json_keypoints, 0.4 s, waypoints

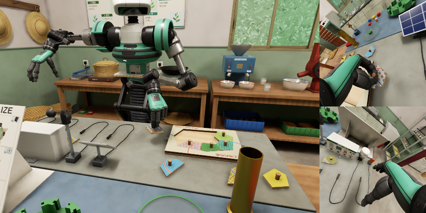R 431 -317 264, 1 1 -100, 98 -20 0, 96, tips 15 -12 123, 21 106 124, 4 106 125, -13 107 122, -28 104 102. L 462 265 88, 1 0 -100, -84 -54 0, 7, tips 15 -33 124, 23 -56 125, 7 -53 125, -10 -40 63, -22 -40 57. Base. Camera 1165 492 445, -90 -26 -35, -27 96 -1
{"right": {"points": [430.3, -318.1, 384.0, 374.2, -305.4, 263.8, 487.7, -329.2, 264.2], "thumb": [15.0, -12.0, 123.1], "index": [21.1, 105.6, 124.2], "middle": [4.0, 106.3, 125.3], "ring": [-12.5, 106.7, 121.6], "little": [-28.1, 104.4, 102.2]}, "left": {"points": [461.1, 265.2, 207.6, 450.5, 258.1, 87.6, 473.0, 272.5, 87.7], "thumb": [14.9, -32.5, 123.8], "index": [23.4, -55.7, 125.0], "middle": [6.5, -52.8, 125.5], "ring": [-9.5, -40.4, 63.4], "little": [-21.6, -39.9, 57.4]}, "base": [0.0, 0.0, 0.000]}

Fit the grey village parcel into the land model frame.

{"right": {"points": [430.5, -317.6, 384.4, 374.4, -305.0, 264.2, 488.0, -328.8, 264.7]}, "left": {"points": [440.7, 342.6, 206.5, 429.8, 344.1, 86.4, 453.7, 340.8, 86.6], "thumb": [14.9, -34.7, 123.3], "index": [23.9, -55.7, 125.3], "middle": [6.6, -52.6, 125.5], "ring": [-9.6, -40.4, 63.8], "little": [-21.4, -39.4, 57.8]}}
